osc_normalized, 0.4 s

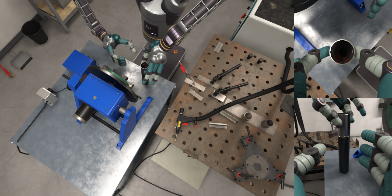R 569 50 1169, 18 98 -2, 98 -18 0, 84, tips 0 -57 232, 37 55 235, 0 55 235, -37 55 235. L 601 223 1213, 38 -39 -84, -71 -70 0, 48, tips 0 38 231, 37 -125 232, 0 -38 234, -37 -124 233. Camera 1092 591 2332, -25 -20 -95, -53 85 -4

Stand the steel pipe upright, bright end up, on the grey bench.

[-0.001, -0.002, 0.001, 0.000, 0.000, 0.000, 0.16, 0.000, 0.000, 0.000, 0.000, 0.000, 0.000, 0.000, 0.000, 0.000, 0.000, 0.000, 0.000, -0.002, 0.000, -0.056, 0.000, 0.000, 0.000, 0.67, 0.000, 0.000, 0.000, 0.000, 0.000, 0.000, 0.000, 0.000, 0.000, 0.000, 0.000, 0.000]
